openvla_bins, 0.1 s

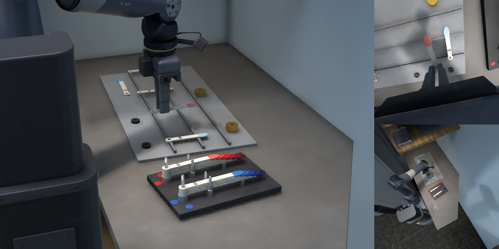R -52 -41 1338, 1 90 44, 36 40 -84, 11. Base. Camera 1402, -1 -90 -43

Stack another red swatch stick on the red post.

130 135 110 128 126 127 0 128 128 128
